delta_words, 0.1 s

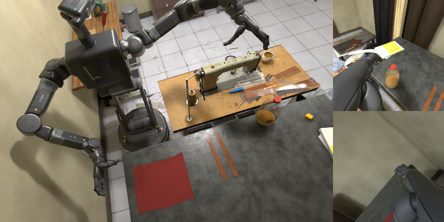R -384 876 155, 93 1 -36, -36 0 -93, 96, tips 15 -36 107, 21 130 107, 4 130 108, -13 131 104, -30 123 86. L 257 598 623, -19 80 -57, -97 -5 24, 96, tips 15 36 106, 21 -130 107, 4 -130 108, -13 -131 105, -31 -125 84. Camera 1039, -12 86 49, 99 14 0

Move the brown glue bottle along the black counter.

R right 0t500500500i500499500m500500500r500500500l499502498 L right 40 down 50 near 1 tipnear 2 ccw 9 tipleft 4t500500500i500500500m500500500r500500499l500500500
